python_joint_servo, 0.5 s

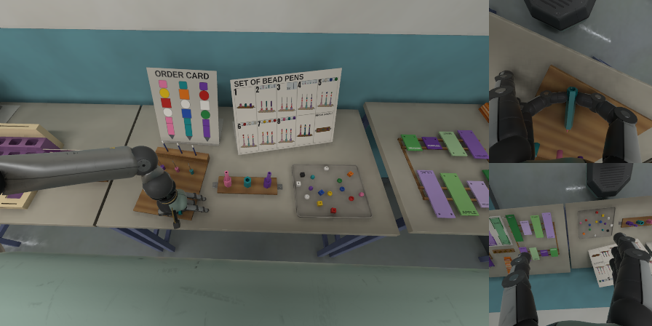R joints 2 141 -2 102 -77 50 16, 392 -501 536, 0 0 -100, 0 100 0, 126, tips 0 -75 145, 23 74 147, 0 74 147, -23 74 147. L joints 57 52 -98 110 -63 -30 71, 366 242 8, 1 -1 -100, -32 95 -1, 10, tips 0 16 128, 23 -89 140, 0 -12 130, -23 -89 140. Torso joints 852. Base. Head 2 59. Camera 122 1 763, 52 2 -85, 4 -100 0
right.servo_j([0.039, 2.463, -0.032, 1.784, -1.341, 0.871, 0.287])
right.gripper.move(0.126)
right.move_thumb(0.000, -0.075, 0.145)
right.move_index(0.023, 0.074, 0.147)
right.move_middle(0.000, 0.074, 0.147)
right.move_ring(-0.023, 0.074, 0.147)
left.servo_j([0.995, 0.905, -1.704, 1.924, -1.094, -0.527, 1.239])
left.gripper.move(0.010)
left.move_thumb(0.000, 0.016, 0.128)
left.move_index(0.023, -0.089, 0.140)
left.move_middle(0.000, -0.012, 0.130)
left.move_ring(-0.023, -0.089, 0.140)
torso.move(0.852)
base.move(0.000, 0.000, 0.000)
head.move(0.035, 1.023)

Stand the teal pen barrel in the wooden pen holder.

left.servo_j([1.008, 0.913, -1.695, 1.948, -1.123, -0.522, 1.262])
left.gripper.move(0.000)
left.move_thumb(0.000, 0.014, 0.128)
left.move_index(0.023, -0.085, 0.142)
left.move_middle(0.000, -0.008, 0.128)
left.move_ring(-0.023, -0.083, 0.143)
